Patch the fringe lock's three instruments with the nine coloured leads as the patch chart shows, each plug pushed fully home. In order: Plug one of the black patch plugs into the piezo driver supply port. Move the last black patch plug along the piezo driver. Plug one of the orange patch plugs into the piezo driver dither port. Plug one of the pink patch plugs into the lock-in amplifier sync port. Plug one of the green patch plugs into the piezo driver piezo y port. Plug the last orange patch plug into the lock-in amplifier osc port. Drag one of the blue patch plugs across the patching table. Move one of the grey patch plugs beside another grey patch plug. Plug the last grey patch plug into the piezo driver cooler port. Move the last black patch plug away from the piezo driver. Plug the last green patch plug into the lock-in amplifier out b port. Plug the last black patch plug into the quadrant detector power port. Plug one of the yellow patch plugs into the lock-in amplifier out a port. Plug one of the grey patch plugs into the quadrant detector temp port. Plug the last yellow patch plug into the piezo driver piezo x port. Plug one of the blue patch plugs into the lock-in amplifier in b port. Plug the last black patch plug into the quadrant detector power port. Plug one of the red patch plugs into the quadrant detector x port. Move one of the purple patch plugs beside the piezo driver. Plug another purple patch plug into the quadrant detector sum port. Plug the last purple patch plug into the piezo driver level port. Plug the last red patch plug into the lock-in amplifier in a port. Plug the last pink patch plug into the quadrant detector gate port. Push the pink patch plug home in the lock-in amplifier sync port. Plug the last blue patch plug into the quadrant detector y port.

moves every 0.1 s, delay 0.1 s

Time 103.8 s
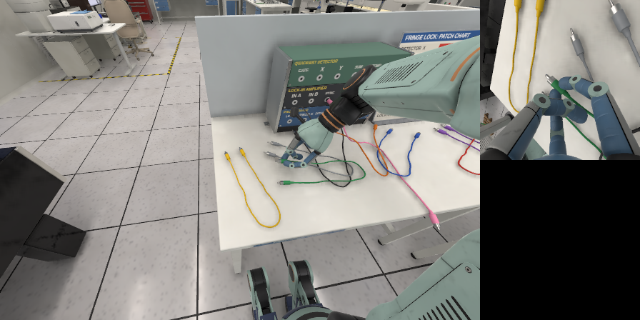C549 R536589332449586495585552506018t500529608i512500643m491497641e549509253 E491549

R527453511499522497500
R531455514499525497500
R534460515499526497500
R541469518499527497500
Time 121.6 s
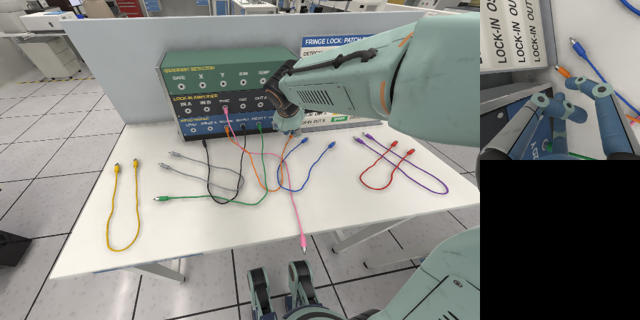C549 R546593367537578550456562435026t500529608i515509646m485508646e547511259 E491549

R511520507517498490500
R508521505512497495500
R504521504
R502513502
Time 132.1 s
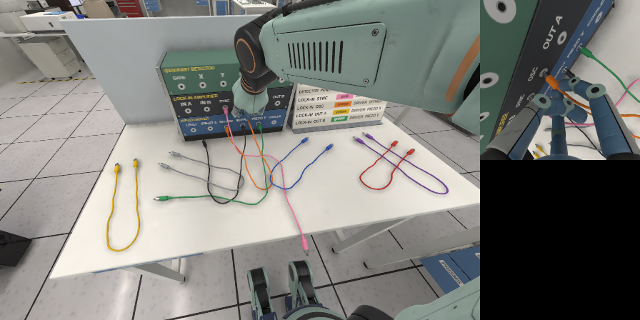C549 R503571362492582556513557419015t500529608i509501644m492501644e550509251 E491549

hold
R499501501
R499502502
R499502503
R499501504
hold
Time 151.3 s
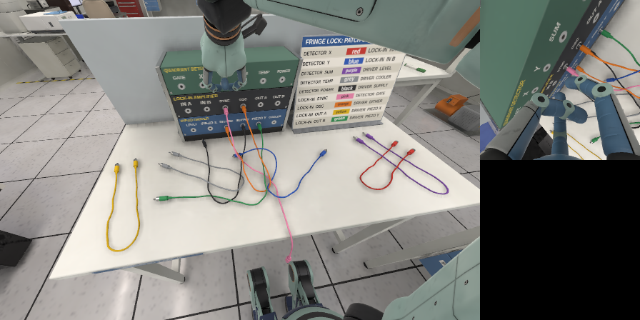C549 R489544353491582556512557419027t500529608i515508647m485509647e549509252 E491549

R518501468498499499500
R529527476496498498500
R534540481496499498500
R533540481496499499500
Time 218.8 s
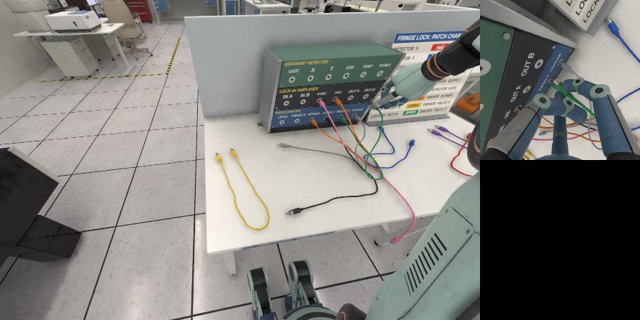C549 R613571375491585551513552416021t500529608i510507645m488507646e567518273 E491549

hold
R501501500
hold
R501501500
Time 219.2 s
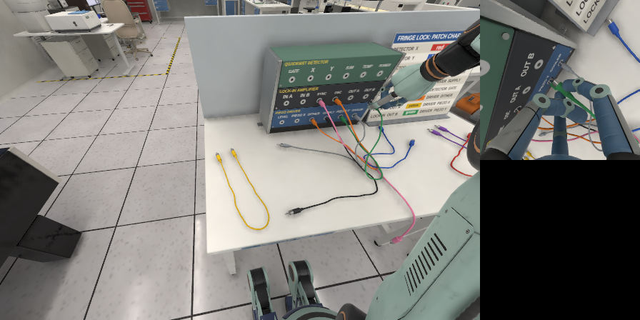C549 R613571375491585552513552416021t500529608i510507645m488507646e567518273 E491549

R501501500
hold
hold
hold
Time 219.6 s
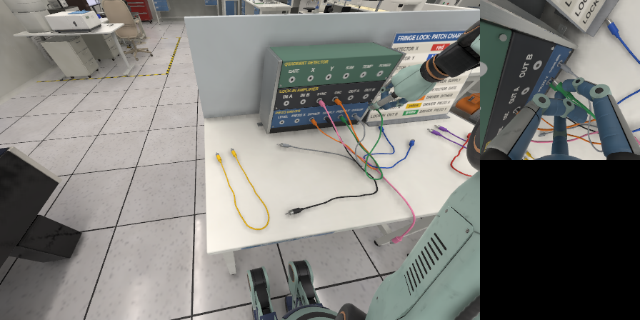C549 R614572375491585552513552416021t500529608i510507645m488507646e567518273 E491549

hold
hold
hold
hold
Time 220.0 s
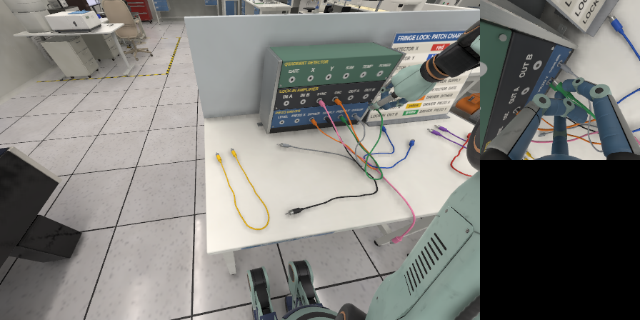C549 R614572375491585552513552416021t500529608i510507645m488507646e567518273 E491549

hold
hold
hold
R501499506502500500500
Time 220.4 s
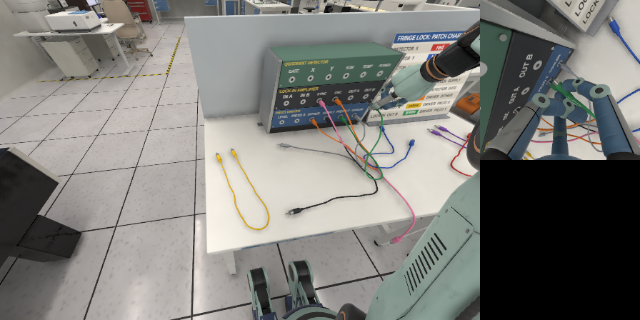C549 R614572375491585552513552416021t500529608i510507645m488507646e567518273 E491549

R501497512503500500500
R500497513503499500500
R500498512
R500499509501500499500
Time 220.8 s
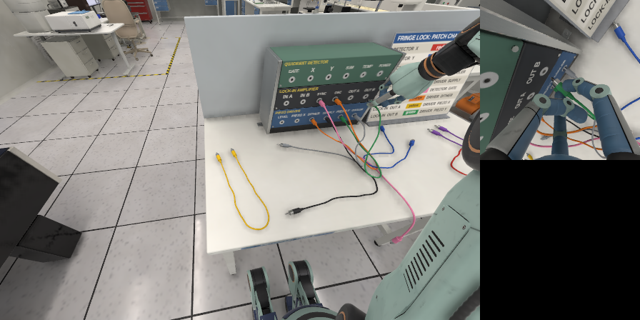C549 R614570380491583555513555418021t500529608i510507645m488507646e568520276 E491549

R499500506
R498500504501500500500
R499500504
R500500505
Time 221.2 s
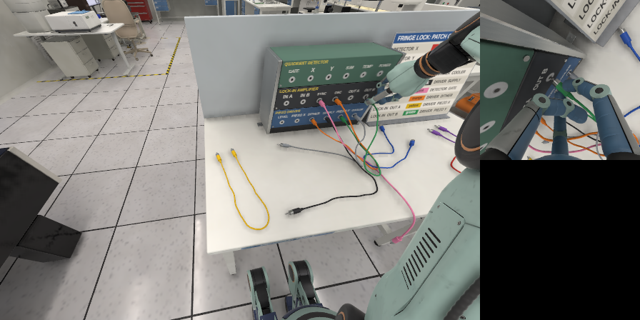C549 R613571382492583555513556418021t500529608i510508645m488507646e569521277 E491549

R499500506
hold
hold
hold
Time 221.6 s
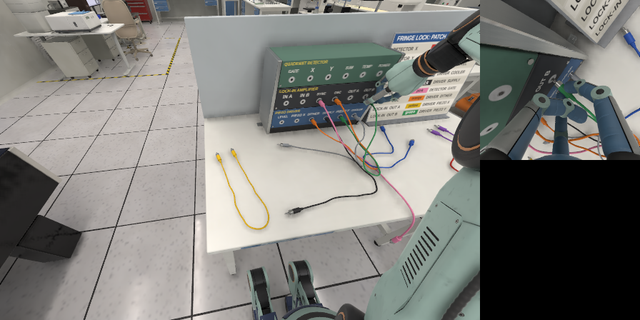C549 R613570383492583555514556418024t500529608i509511645m487510646e569521277 E491549

hold
R500501500
R501501497
R501501494
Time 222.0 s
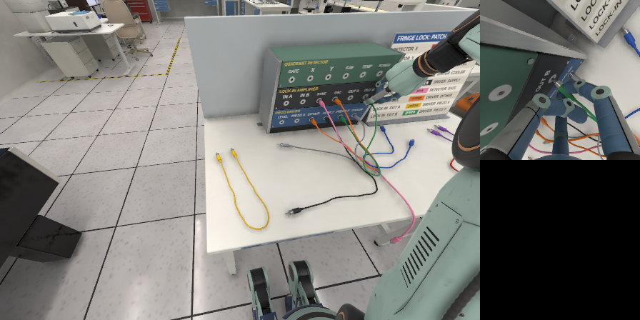C549 R613570383492583555514556418023t500529608i509510645m487509646e569521277 E491549

R501500493
R500500495
hold
hold
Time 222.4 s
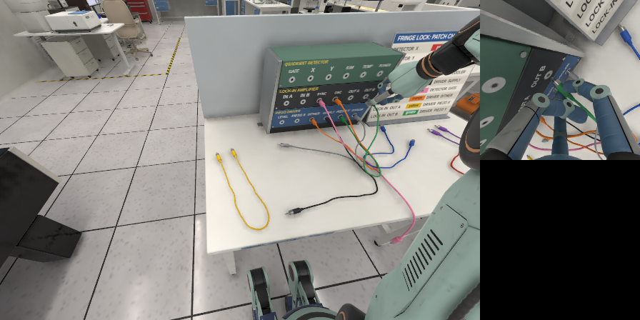C549 R614570380491583556513556418022t500529608i509508645m487508646e568520275 E491549

hold
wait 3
R500499500
hold
hold
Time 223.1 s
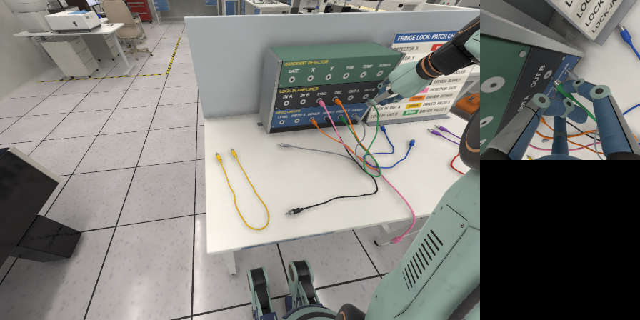C549 R614570381492583555513556418022t500529608i509508645m487508646e568520275 E491549

hold
hold
R499500501
R499500503
R500500504
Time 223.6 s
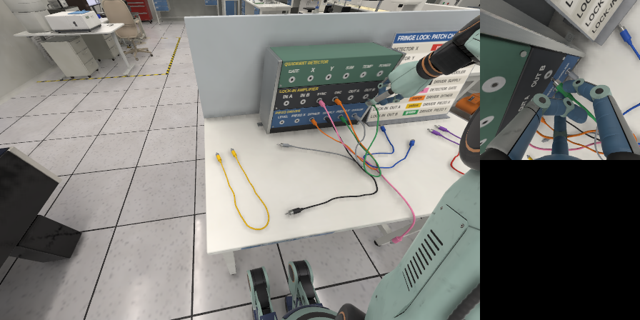C549 R613570381492583555513556418022t500529608i509508645m487508646e568520275 E491549

R500500504
R499500503
R499500504
R500499505
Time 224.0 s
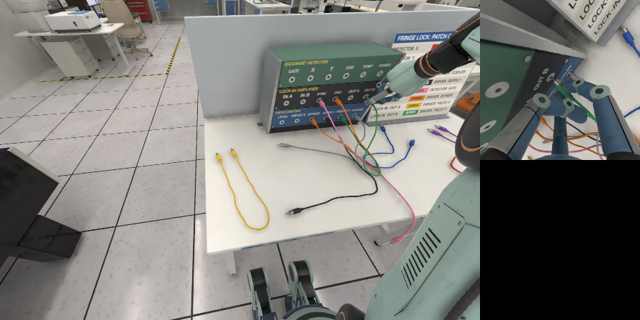C549 R613570382492583555513556418022t500529608i509508645m487508646e569521277 E491549

R500499505
R500500504
R500501503
hold
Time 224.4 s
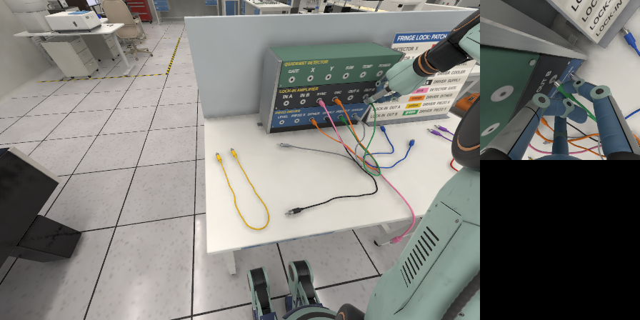C549 R613570384492583555514556418022t500529608i508509644m487509646e569521278 E491549

hold
hold
hold
Ri489495495m509497497
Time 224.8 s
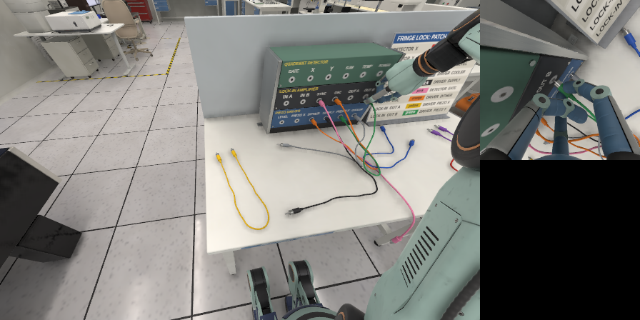C549 R613570384492583555514556418022t500529608i508509644m487510646e569521278 E491549

Ri487487489m515489490
hold
Ri487489490
Ri486494492m513493493
